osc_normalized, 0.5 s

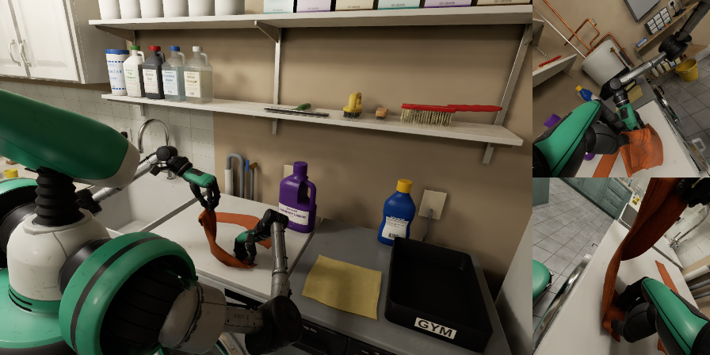R 526 -70 866, -1 1 -100, 9 100 1, 21, tips 14 29 125, 21 65 125, 4 65 125, -12 66 122, -28 68 109. L 480 45 1059, 7 -24 -97, -25 94 -25, 0, tips 15 -40 125, 22 -54 127, 5 -54 126, -13 -47 121, -28 -49 109. Base. Camera -155 -549 1510, 80 48 -37, 52 -85 3

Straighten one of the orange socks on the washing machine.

[0.023, -0.037, -0.007, 0.001, -0.004, -0.504, 0.52, 0.000, 0.000, 0.000, 0.000, 0.000, 0.000, 0.000, 0.000, 0.000, 0.000, 0.000, 0.000, 0.000, 0.000, 0.000, 0.000, 0.000, 0.000, 0.000, 0.000, 0.000, 0.99, 0.000, 0.000, 0.000, 0.000, 0.000, 0.000, 0.000, 0.000, 0.000, 0.000, 0.000, 0.000, 0.000, 0.000, 0.000, 0.000, 0.000, 0.000]
